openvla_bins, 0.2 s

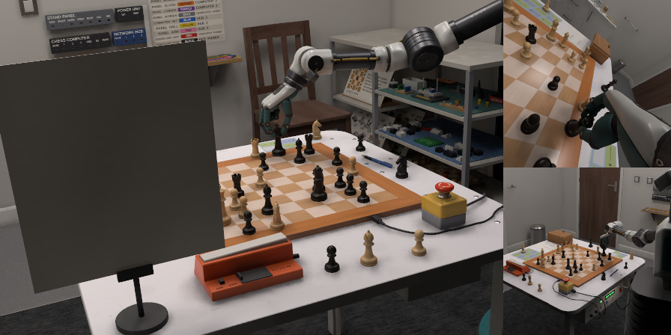R 76 -103 1803, 8 94 33, -98 14 -17, 15, tips 16 33 123, 23 63 124, 6 63 125, -10 40 64, -22 39 57. Base. Camera 591, -7 -94 -33

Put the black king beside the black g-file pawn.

128 126 127 128 128 128 0 128 129 128 128 127 128 128 126 128 128 128 126 129 129 127 128 128 128
